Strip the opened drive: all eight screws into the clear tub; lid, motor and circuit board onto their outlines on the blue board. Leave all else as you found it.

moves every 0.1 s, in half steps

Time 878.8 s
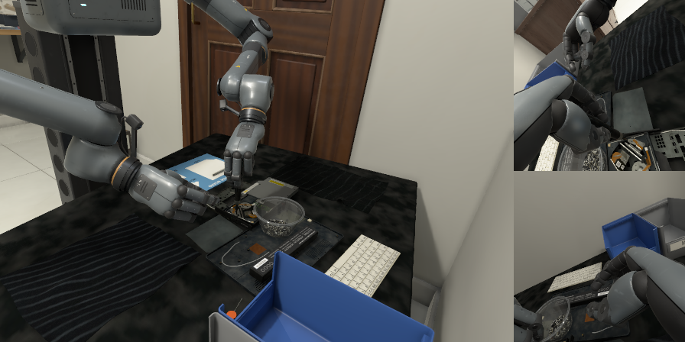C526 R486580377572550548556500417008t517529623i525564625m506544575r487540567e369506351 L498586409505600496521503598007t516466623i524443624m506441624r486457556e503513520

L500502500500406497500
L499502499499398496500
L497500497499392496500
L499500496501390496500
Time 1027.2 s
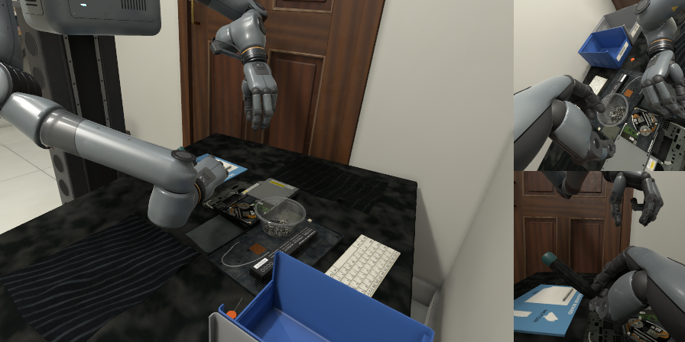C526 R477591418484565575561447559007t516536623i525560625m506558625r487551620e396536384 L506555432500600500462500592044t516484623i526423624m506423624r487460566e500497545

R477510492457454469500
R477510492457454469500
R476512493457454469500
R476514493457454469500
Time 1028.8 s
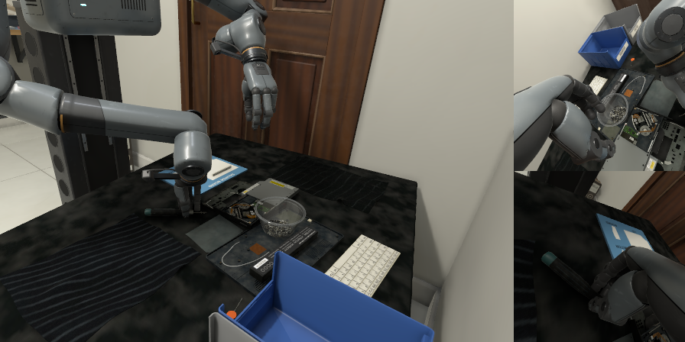C526 R467611412500600500475500597007t517536623i525560625m506558625r487551620e396532377 L506555432500600500462500592044t516484623i526423624m506423624r487460566e500497545

R500500500
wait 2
R500500500t503520493i499486495m500492496
R500502500t499500500i500499500m500499500r500499500
Rt500499500i500501500m500501500r500501500
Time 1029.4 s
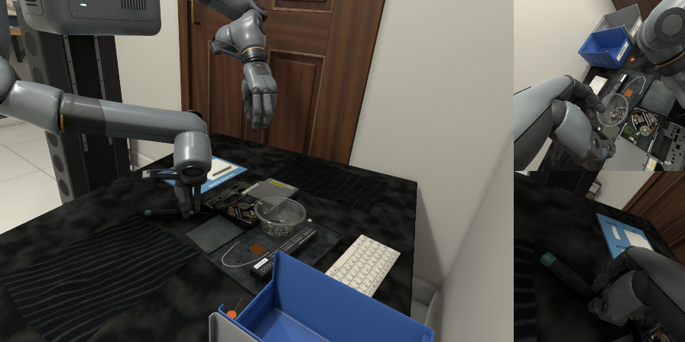C526 R467611412500600500475500597010t516533624i525560625m506559625r487550620e396532377 L506555432500600500462500592044t516484623i526423624m506423624r487460566e500497545

Rt500500499i500502500m500502500r500502500
Rt501500499i500503500m500503500r500504500
R500500500t501499499i500504500m500503500r500504500
R500492500t501493500i501510500m500508500r499514500
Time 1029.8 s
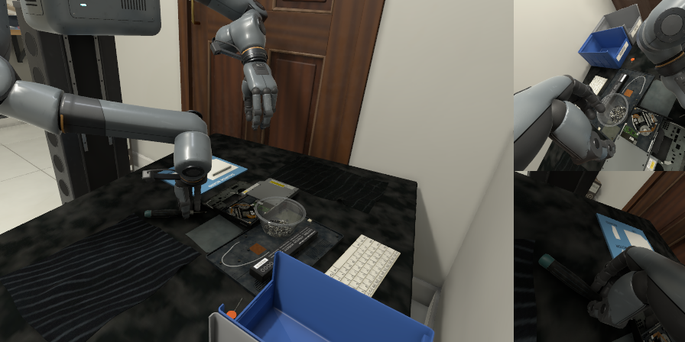C526 R467611412500600500475500597015t517531623i525563625m506562625r487555620e396532377 L506555432500600500462500592044t516484623i526423624m506423624r487460566e500497545

R500482500t500492501i501511500r499511500
R500466500t500494501i500504500r499511501
R497454497500502500500
R491448492500508500500
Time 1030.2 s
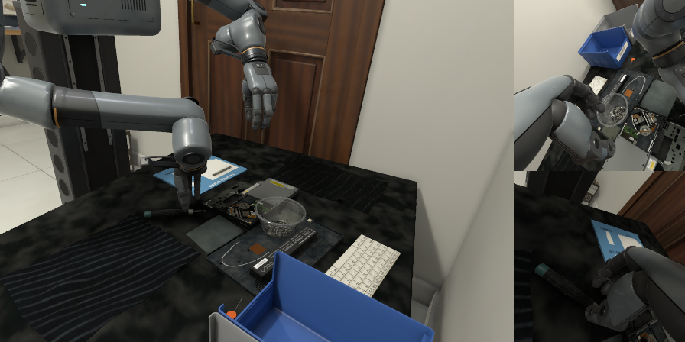C526 R466603412500600500476500597028t517524624i526569625m506569625r486568621e394531375 L506555432500600500462500592044t516484623i526423624m506423624r487460566e500497545

R481448485500516500500i500499500r500502500
R471450475500526500500t500501500r500501500
R466452466500534500500
R463454464501536501500
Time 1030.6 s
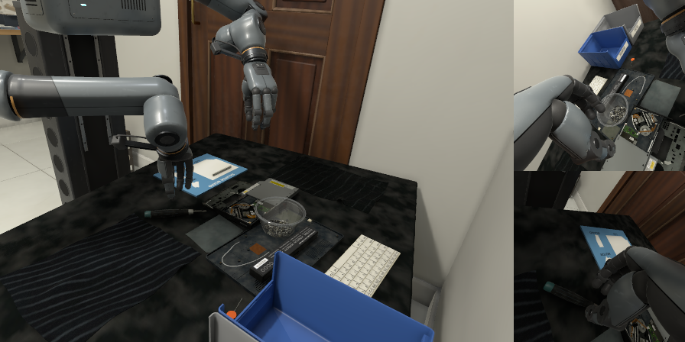C526 R460592406500600499497501600027t517525624i526569625m506569625r485569621e381529370 L506555432500600500462500592044t516484623i526423624m506423624r487460566e500497545

R461454462501536501500
R461454462500536500500
R461454462500536500500
R461454462503536500500
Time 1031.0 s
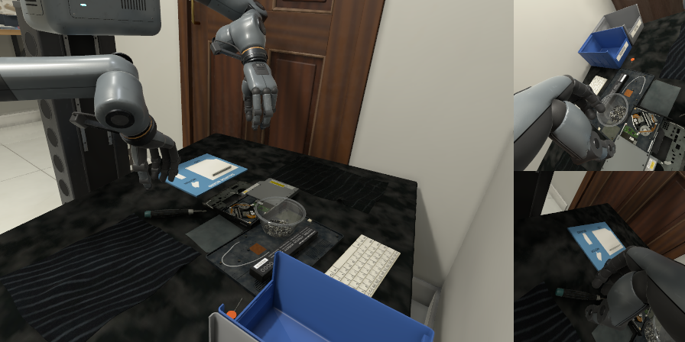C526 R453583399500600499521501598027t517525624i526569625m506569625r485569621e364525367 L506555432500600500462500592044t516484623i526423624m506423624r487460566e500497545

R461454462503538500500
R461454462500538500500
R461454462499536501500
R461456462500536500500
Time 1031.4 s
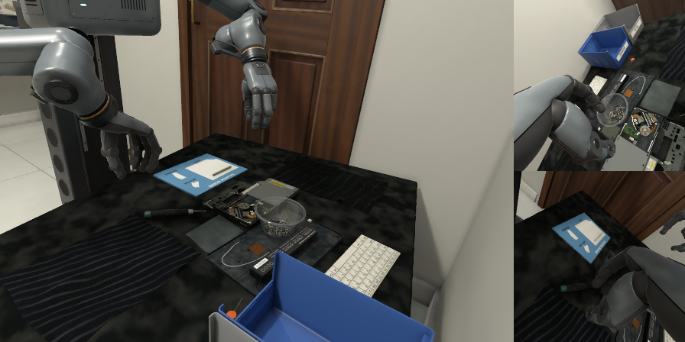C526 R444572390500600500548500588027t517525624i526569625m506569625r485569621e348518367 L506555432500600500462500592044t516484623i526423624m506423624r487460566e500497545

R461456462500536500500
R463456464501534501500
R466460466501532501500
R474470475500524500500
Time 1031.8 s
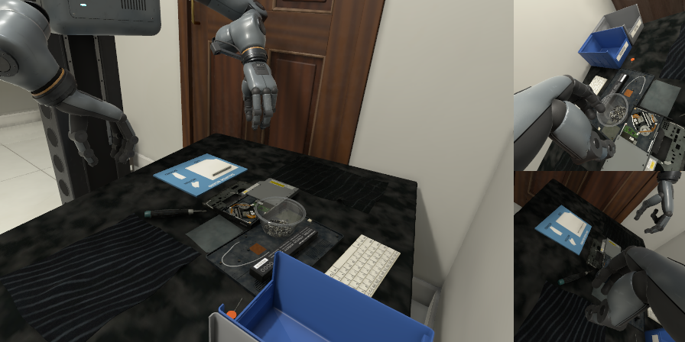C526 R435562382500600500571500571027t517525624i526569625m506569625r485569621e334510371 L506555432500600500462500592044t516484623i526423624m506423624r487460566e500497545

R483480483500516500500
R493490493
R499498499
R500500500499500501500
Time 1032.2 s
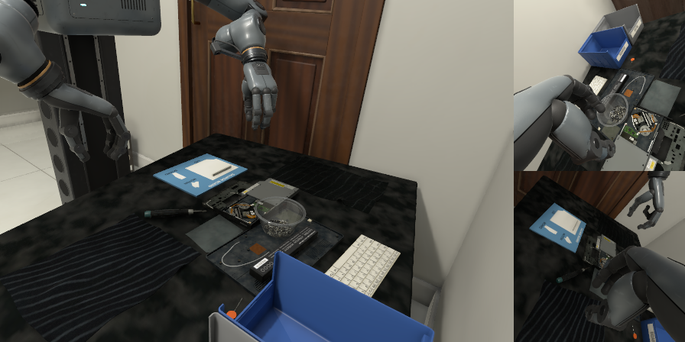C526 R434560380500600500574500567027t517525624i526569625m506569625r485569621e330507373 L506555432500600500462500592044t516484623i526423624m506423624r487460566e500497545

hold
hold
hold
Lt500503501i500496502m500504498
Lt500512501i501486502m500520488
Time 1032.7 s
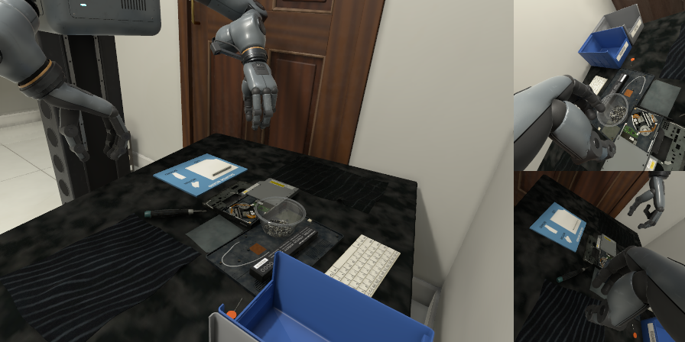C526 R434560380500600500574500567027t517525624i526569625m506569625r485569621e330507372 L506555432500600500462500592046t516486624i527420626m506426623r487460566e500497545

Lt500522500i502479500m500527473
Lt500524498i502478498m500526460
Lt501518497m500513466
Lm500505480
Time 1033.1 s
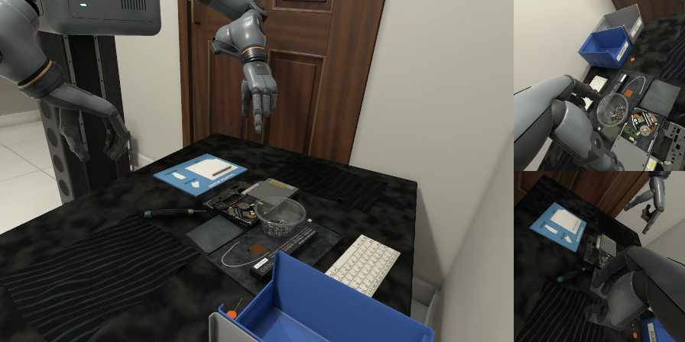C526 R434560380500600500574500567027t517525624i526569625m506569625r485569621e330507372 L506555432500600500462500592069t517511622i529395624m506456580r487460566e500497545

Lm500501492
hold
hold
L499510496t500488502i500505501
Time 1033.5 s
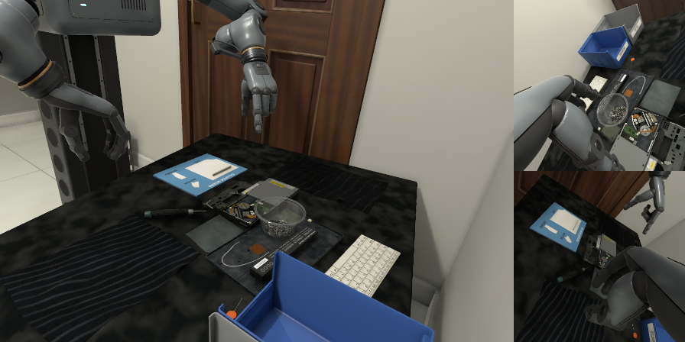C526 R434560380500600500574500567027t517525624i526569625m506569625r485569621e330507372 L506555432500600500462500592070t517513622i529395624m506456575r487460566e500497545

L497522492t500483501i499510501
L496538484t500483496i499511501
L494550480t500487489i499512496
L494558477t500488486i499511492
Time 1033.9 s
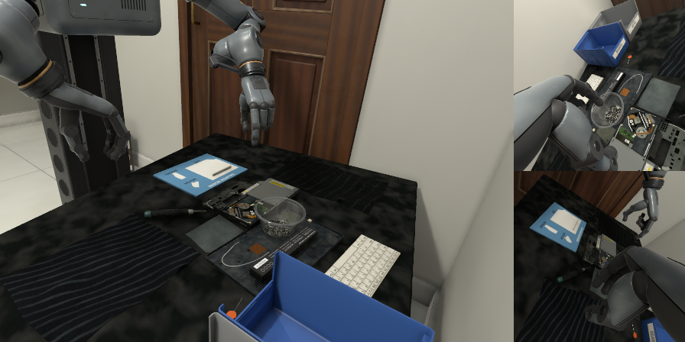C526 R434560380500600500574500567027t517525624i526569625m506569625r485569621e330507372 L505564428500600501462499592040t517491616i527412623m506456575r487460566e499504541

L494562475t500489489i499511486
L494564475t500491494i499511487
L493564476t500497498i499510492
L493562476t500497499i500504497
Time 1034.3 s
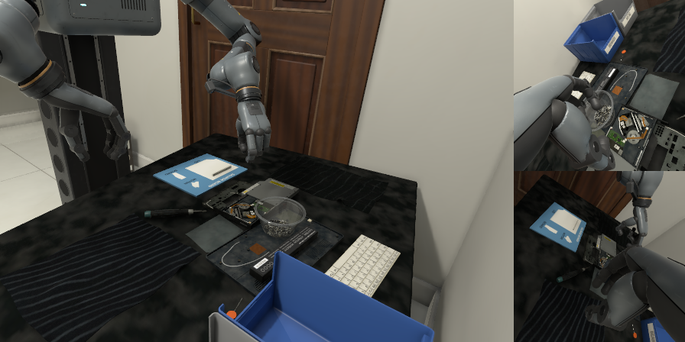C526 R434560380500600500574500567027t517525624i526569625m506569625r485569621e330507372 L503578422500600501462499593024t517481608i526426609m506456575r487460566e496514535

L494560475t500499500e490534470
L493562476t500496499i500503499m500500499e488532469
L494562475t500499500i500502500
L493560479t500497499i500504499
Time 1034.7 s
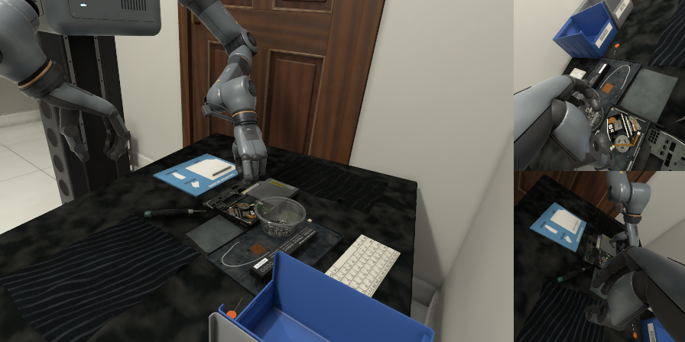C526 R434560380500600500574500567027t517525624i526569625m506569625r485569621e330507372 L502592417500600501462499593020t518479607i526428608m506456575r487460566e493521528

L493558482t500492498i499509497m500500497r500500497
L494552486t500501501i500499501m500500501r500500501
L493548490t500503501m500500501r500500501
L496534493
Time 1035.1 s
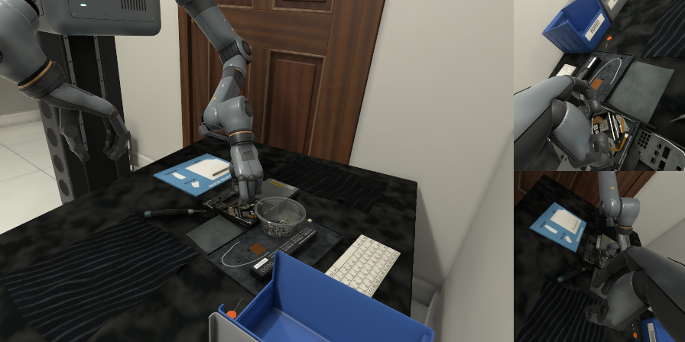C526 R434560380500600500574500567027t517525624i526569625m506569625r485569621e330507372 L500603414500600501462499593019t518478607i526429609m506456575r487460566e489527523

L499520496
L499510499
hold
L500500500
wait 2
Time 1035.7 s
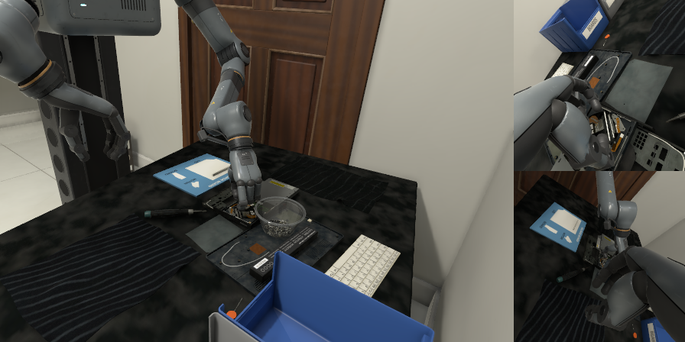C526 R434560380500600500574500567027t517525624i526569625m506569625r485569621e330507372 L500605413500600500462500593021t517479607i526428609m506456575r487460567e488528522

L500504500
L499510499
L496516499500498500500
L496520499
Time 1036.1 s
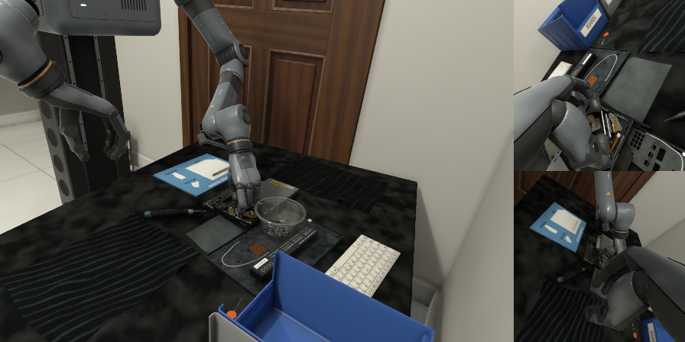C526 R434560380500600500574500567027t517525624i526569625m506569625r485569621e330507372 L499607413500600500462500592021t517479607i526428609m506456575r487460567e487529521

L497516500
L500510500
L500504500
hold
hold
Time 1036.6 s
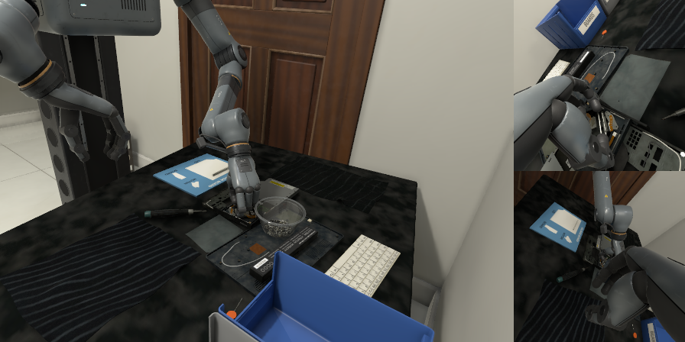C526 R434560380500600500574500567027t517525624i526569625m506569625r485569621e330507372 L499609413500600500461500592021t517479607i526428609m506456575r487460567e485531520

L497502500
L496504499
L497506500
hold
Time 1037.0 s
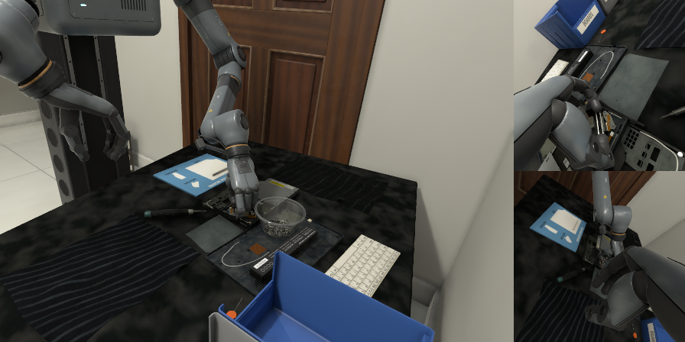C526 R434560380500600500574500567027t517525624i526569625m506569625r485569621e330507372 L499610413500600500461500592021t517479607i526428609m506456575r487460567e485531520

L500502500
hold
hold
hold
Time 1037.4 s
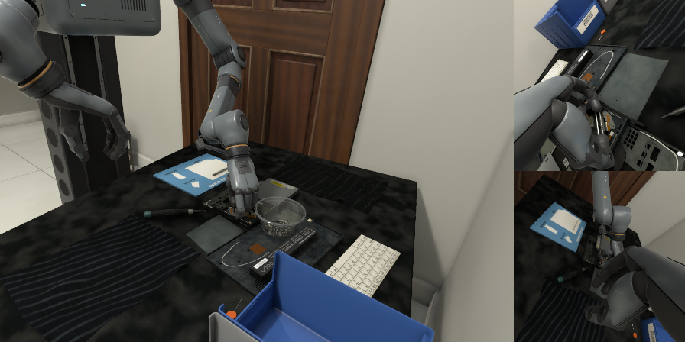C526 R434560380500600500574500567027t517525624i526569625m506569625r485569621e330507372 L499610413500600500461500592020t517479607i526428609m506456575r487460567e485531520

hold
hold
hold
hold
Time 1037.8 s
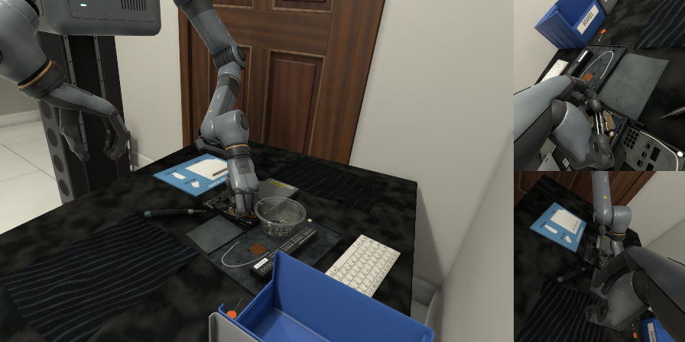C526 R434560380500600500574500567027t517525624i526569625m506569625r485569621e330507372 L499610413500600500461500592020t517479607i526428609m506456575r487460567e485531520

hold
hold
hold
hold
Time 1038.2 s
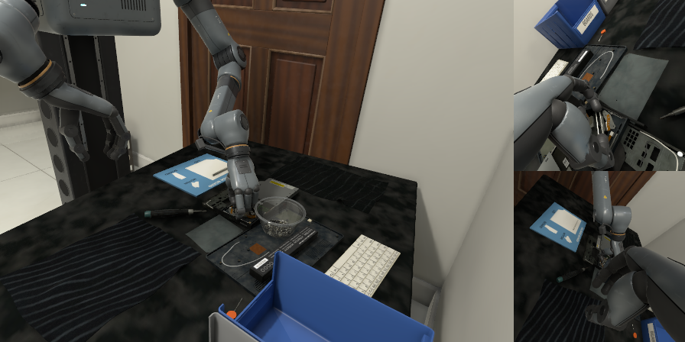C526 R434560380500600500574500567027t517525624i526569625m506569625r485569621e330507372 L499610413500600500461500592020t517479607i526428609m506456575r487460567e485531520

Li500501500
hold
hold
hold
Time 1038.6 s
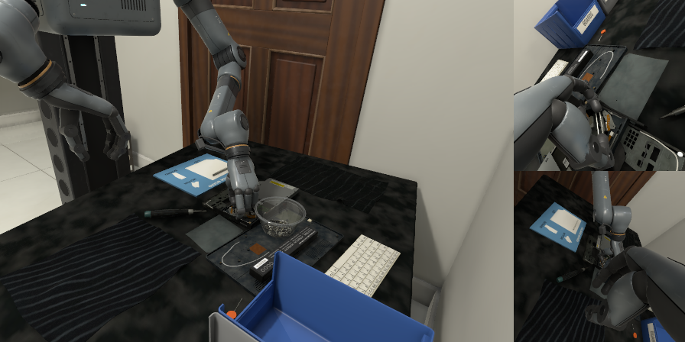C526 R434560380500600500574500567027t517525624i526569625m506569625r485569621e330507372 L499610413500600500461500592020t517479607i526429609m506456575r487460567e485531520

hold
Li500499500
hold
hold
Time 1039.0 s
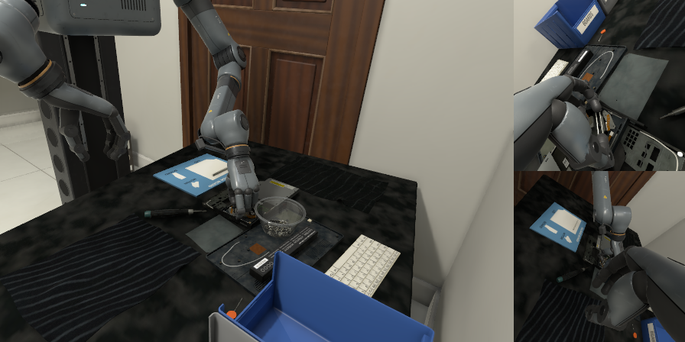C526 R434560380500600500574500567027t517525624i526569625m506569625r485569621e330507372 L499610413500600500461500592020t517479607i526428609m506456575r487460567e485531520

hold
hold
hold
hold
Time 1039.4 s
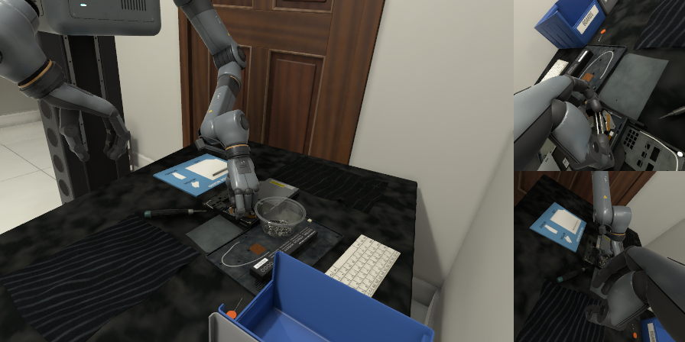C526 R434560380500600500574500567027t517525624i526569625m506569625r485569621e330507372 L499610413500600500461500592020t517479607i526428609m506456575r487460567e485531520

hold
hold
hold
hold
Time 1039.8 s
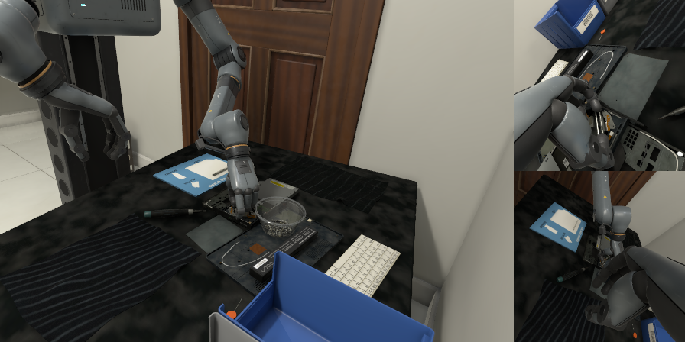C526 R434560380500600500574500567027t517525624i526569625m506569625r485569621e330507372 L499610413500600500461500592020t517479607i526428609m506456575r487460567e485531520

hold
hold
hold
hold
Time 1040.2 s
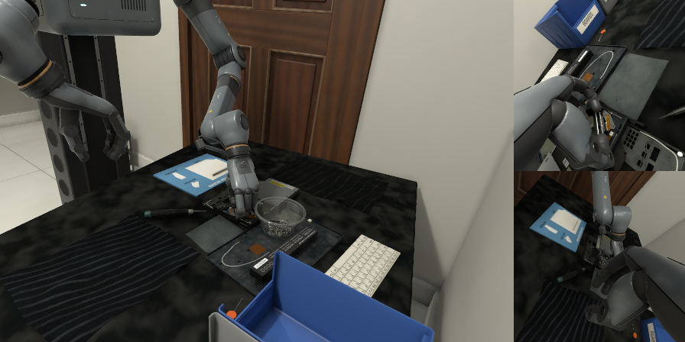C526 R434560380500600500574500567027t517525624i526569625m506569625r485569621e330507372 L499610413500600500461500592020t517479607i526428609m506456575r487460567e485531520

hold
hold
hold
hold
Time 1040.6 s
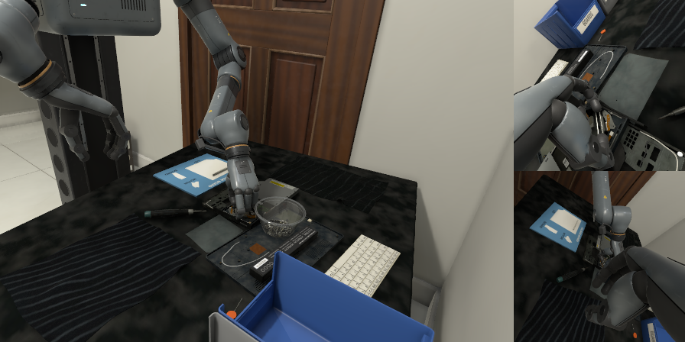C526 R434560380500600500574500567027t517525624i526569625m506569625r485569621e330507372 L499610413500600500461500592020t517479607i526428609m506456575r487460567e485531520

hold
Li500499501
hold
L500502500
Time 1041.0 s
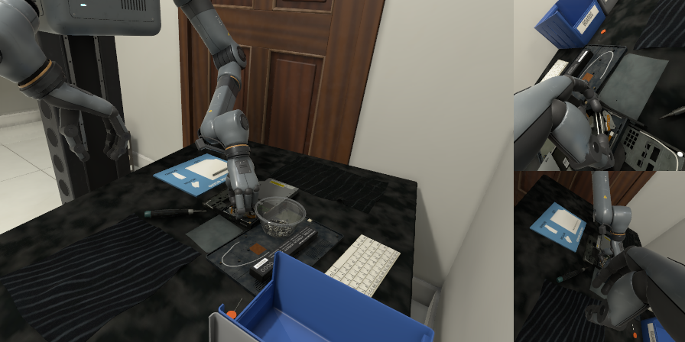C526 R434560380500600500574500567027t517525624i526569625m506569625r485569621e330507372 L499610413500600500461500592020t517479607i526428609m506456575r487460567e485531520

L500504500
hold
hold
Li500499500
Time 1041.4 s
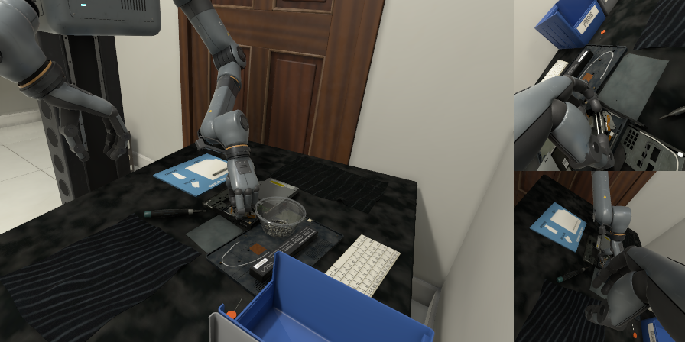C526 R434560380500600500574500567027t517525624i526569625m506569625r485569621e330507372 L499610413500600500461500592020t517479607i526428609m506456575r487460567e485531520

hold
L500500500
L500498500500498500500
L500498500496494499500
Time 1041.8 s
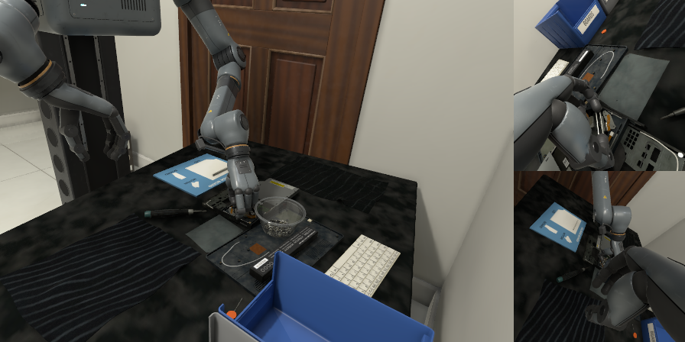C526 R434560380500600500574500567027t517525624i526569625m506569625r485569621e330508372 L499610413500600499460501592021t517479607i526427609m506456575r487460567e485531520

L500500500494492497500
L501504501i500501500
L501504501
hold
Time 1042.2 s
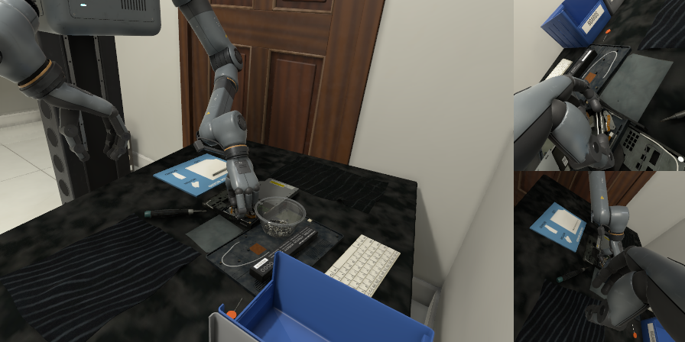C526 R434560380500600500574500567027t517525624i526569625m506569625r485569621e330507372 L499611413501600497458503591020t517479607i526428609m506456575r487460567e482533521

hold
hold
hold
hold
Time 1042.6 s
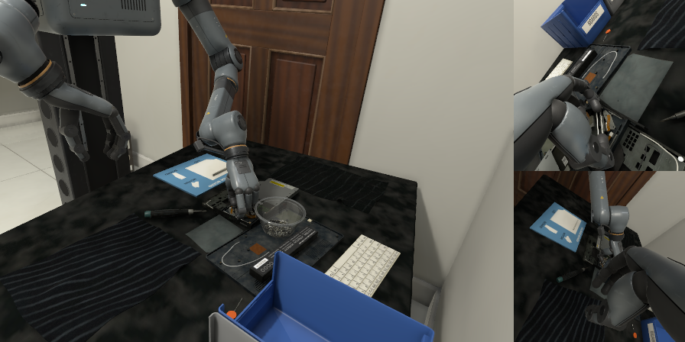C526 R434560380500600500574500567027t517525624i526569625m506569625r485569621e330507372 L499611413501600497458503591020t517479607i526428609m506456575r487460567e482533521

hold
hold
hold
hold
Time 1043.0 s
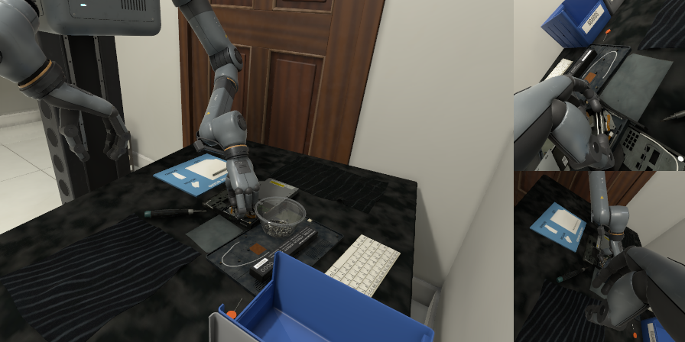C526 R434560380500600500574500567027t517525624i526569625m506569625r485569621e330507372 L499611413501600497458503591020t517479607i526428609m506456575r487460567e482533521

hold
hold
hold
hold
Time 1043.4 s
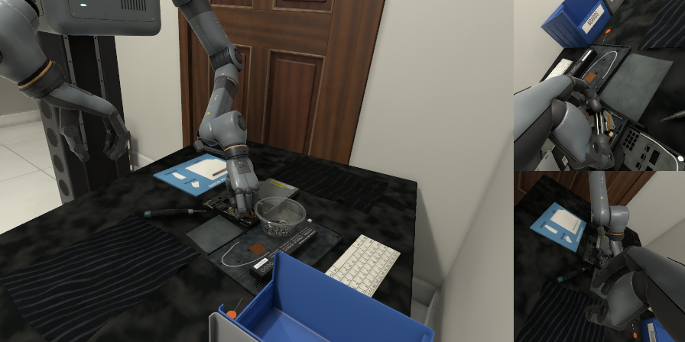C526 R434560380500600500574500567027t517525624i526569625m506569625r485569621e330507372 L499611413501600497458503591020t517479607i526428609m506456575r487460567e482533521

hold
hold
Li500499500
hold
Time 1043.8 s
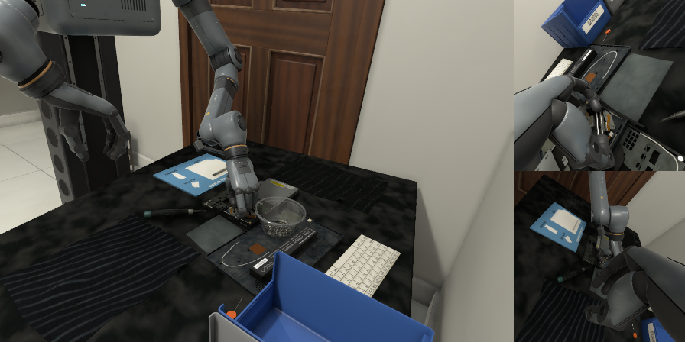C526 R434560380500600500574500567027t517525624i526569625m506569625r485569621e330507372 L499611413501600497458503591020t517479607i526428609m506456575r487460567e482533521

hold
hold
hold
Lt500501500
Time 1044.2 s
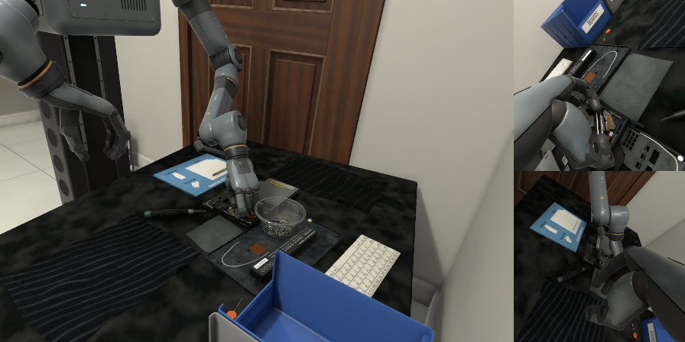C526 R434560380500600500574500567027t517525624i526569625m506569625r485569621e330507372 L499611413501600497458503591021t517479607i526428609m506456575r487460567e482533521

Li500500501
hold
hold
hold
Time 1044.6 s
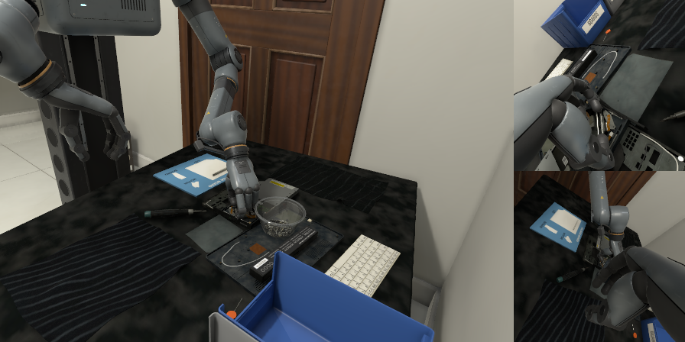C526 R434560380500600500574500567027t517525624i526569625m506569625r485569621e330507372 L499611413501600497458503591021t517480607i526428609m506456575r487460567e482533521

hold
hold
hold
L500502500
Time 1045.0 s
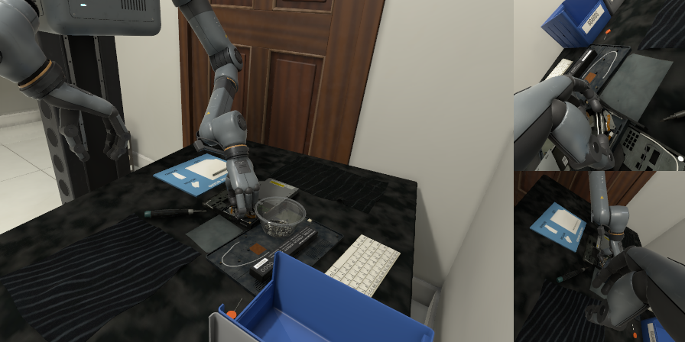C526 R434560380500600500574500567027t517525624i526569625m506569625r485569621e330507372 L499611413501600497458503591021t517480607i526428609m506456575r487460567e482533521

hold
L500504500
Li500499500
hold
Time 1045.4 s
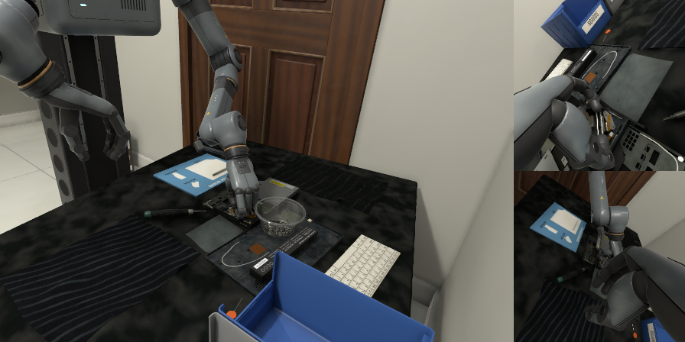C526 R434560380500600500574500567027t517525624i526569625m506569625r485569621e330507372 L499611413501600497458503591021t517480607i526428609m506456575r487460567e482533521

hold
L500502500
Lt500499500i500500501
Lt500498500
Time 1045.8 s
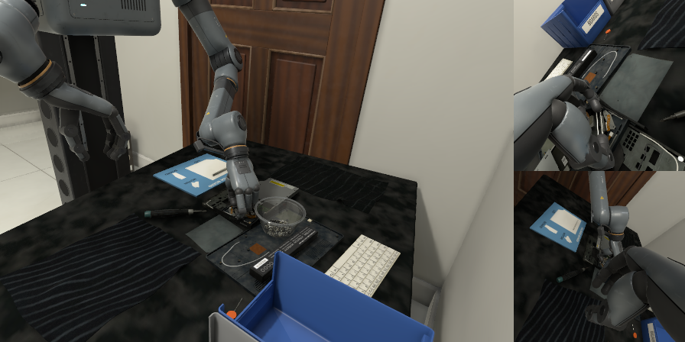C526 R434560380500600500574500567027t517525624i526569625m506569625r485569621e330507372 L499611413501600497458503591021t517479607i526428609m506456575r487460567e482533521

L500502500503500500500i500502500m500500499r500500499
Lt500496500i500504499m500500497r500500497
L500502500501500501500
Lt500497500i500503499m500500497r500500497
